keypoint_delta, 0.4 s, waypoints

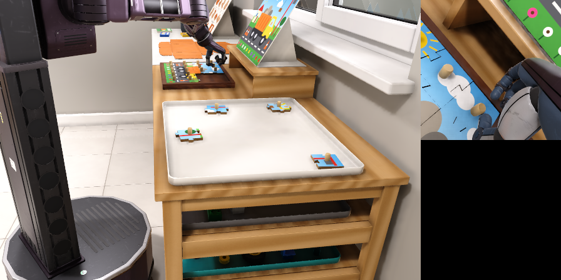R 31 377 1495, 2 100 2, 93 -3 37, 12, tips 15 22 91, 14 57 92, 6 37 62, -8 34 55, -18 32 49. Base. Camera 1161, 1 43 90, 100 -2 0

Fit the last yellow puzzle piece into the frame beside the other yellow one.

R510479340492500498502500496t500499500i500501500m500500500r500500500l500500501 B500500500
